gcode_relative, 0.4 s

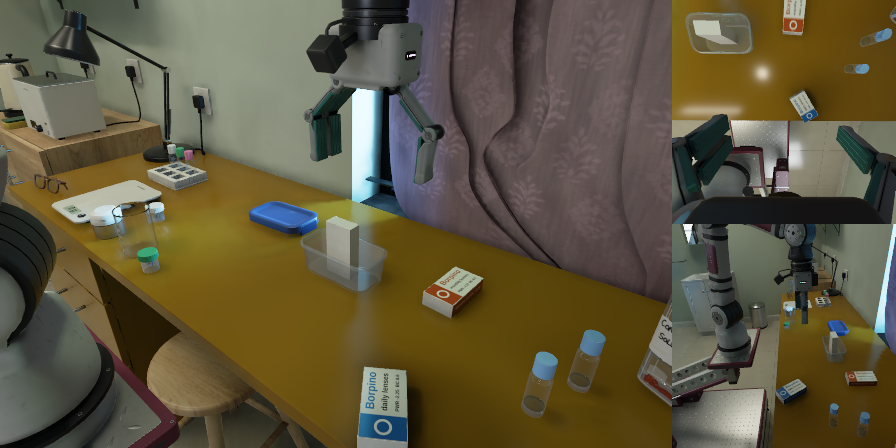R 670 -216 292, 0 0 -100, 0 -100 0, 120. Camera 303 -481 455, 67 58 -46, 65 -76 -1

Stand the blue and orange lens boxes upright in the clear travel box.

G91 G1 X9.5 Y-1.6 Z-11.6 A-0.1 B-2.0 C-0.5 S80.0
